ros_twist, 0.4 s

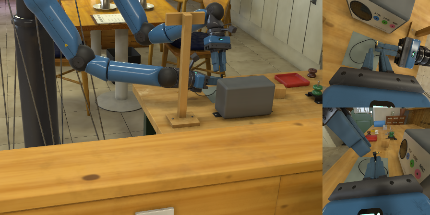R 662 189 921, 56 81 -19, 83 -54 15, 5. L 646 216 962, 37 -38 -85, -54 -83 14, 20. Camera 1418 -1451 1648, -47 77 -43, 84 54 4

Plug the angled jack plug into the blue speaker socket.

right_twist: {linear: {x: 0.000, y: 0.000, z: 0.000}, angular: {x: 0.00, y: 0.00, z: 0.00}}
right_gripper: {position: 0.000}
left_twist: {linear: {x: 0.005, y: -0.002, z: -0.011}, angular: {x: -0.02, y: -0.02, z: 0.02}}
left_gripper: {position: 0.020}
